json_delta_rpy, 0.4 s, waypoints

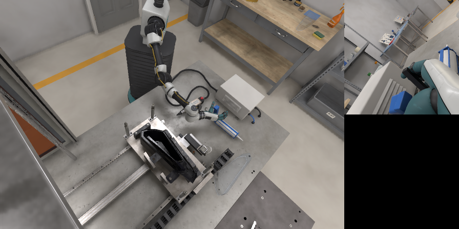R 606 -520 131, 53 85 -3, 85 -53 0, 96, tips 14 -14 122, 20 98 125, 4 105 125, -12 107 121, -28 100 104. Base. Camera 291 -1285 1182, 0 51 -86, 97 19 11

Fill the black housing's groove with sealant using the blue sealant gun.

{"arm": {"position": {"x": -0.6, "y": 0.6, "z": 0.9}, "rotation": {"roll": -0.1, "pitch": -0.1, "yaw": 0.0}, "thumb": {"thumb_x": 1.4, "thumb_y": -2.9, "thumb_z": -2.4}, "index": {"index_x": 0.9, "index_y": 10.7, "index_z": -2.0}, "middle": {"middle_x": 0.0, "middle_y": -19.7, "middle_z": 0.0}, "ring": {"ring_x": 0.0, "ring_y": -19.0, "ring_z": 0.8}, "little": {"little_x": -0.2, "little_y": -1.8, "little_z": 1.7}}, "base": {"forward": 0.1, "left": 0.0, "turn_left": 0.0}}
